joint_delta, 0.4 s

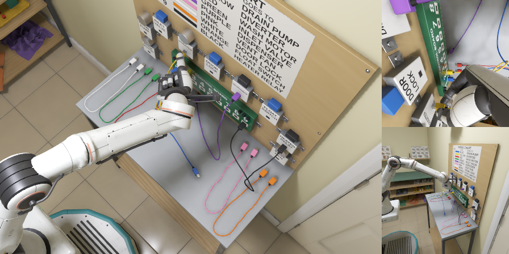R joints 12 29 87 44 61 69, 825 51 272, 67 74 -1, -2 0 -100, 1, tips 22 50 176, 23 80 178, 10 64 89, -14 61 79, -31 60 72. Torso joints 493. Base. Camera 362 -459 1368, 27 27 -92, 69 -72 -1

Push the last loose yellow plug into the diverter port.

R495508485493495530499t501514495i502487495m500500500r499500500l501500500 B500500500
